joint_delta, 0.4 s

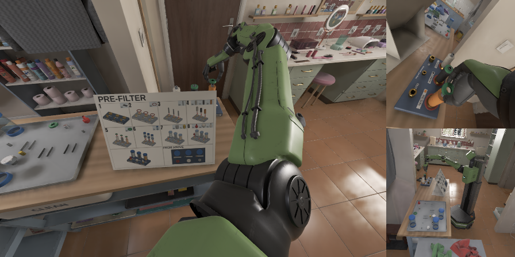R joints -47 117 34 82 88, 452 -618 175, 0 1 -100, 78 62 0, 32, tips 16 23 124, 24 70 125, 6 70 125, -10 43 56. Torso joints 581. Base. Head -49 48. Camera 102 -59 514, 44 -50 -75, -75 -66 0

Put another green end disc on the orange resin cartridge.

R497498501496497486t501509498i499496499m500495499r500500500 B500500500 E500500
